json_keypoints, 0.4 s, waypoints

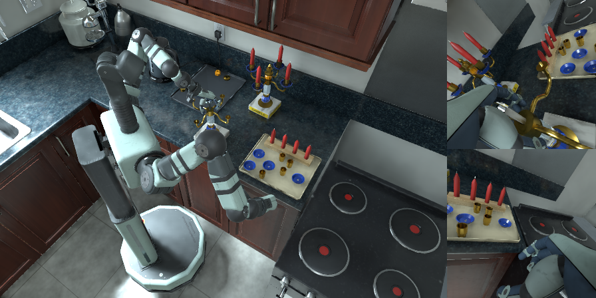R 406 -398 137, 7 41 -91, 99 -17 0, 32, tips 13 9 104, 12 70 105, 5 37 62, -9 34 55. L 418 93 199, -2 -18 -98, -99 12 0, 52, tips 13 -7 104, 20 -71 105, 5 -73 105, -8 -34 53. Base. Camera 15 -857 1212, 27 56 -78, 89 -46 -1
{"right": {"points": [397.5, -446.9, 246.3, 380.0, -393.5, 137.1, 431.2, -402.5, 136.9], "thumb": [12.9, 8.7, 104.5], "index": [12.5, 69.6, 105.3], "middle": [5.1, 36.9, 62.0], "ring": [-8.7, 33.7, 55.1]}, "left": {"points": [420.7, 115.1, 317.1, 382.3, 97.8, 199.1, 453.9, 89.1, 199.1], "thumb": [12.8, -7.5, 104.4], "index": [19.9, -71.3, 105.2], "middle": [5.4, -73.3, 104.9], "ring": [-8.3, -34.1, 53.0]}, "base": [0.0, 0.0, 0.000]}

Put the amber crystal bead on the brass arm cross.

{"right": {"points": [397.6, -447.1, 246.3, 380.1, -393.7, 137.1, 431.2, -402.6, 136.9], "index": [12.5, 69.8, 105.3], "middle": [5.1, 36.9, 62.1], "ring": [-8.7, 33.7, 55.2]}, "left": {"points": [421.2, 115.3, 320.2, 382.9, 97.9, 202.2, 454.4, 89.3, 202.2], "thumb": [13.0, -6.9, 104.5], "index": [19.9, -71.6, 105.1], "middle": [5.4, -71.3, 104.9], "ring": [-8.3, -33.6, 55.4]}, "base": [0.0, -0.1, 0.000]}
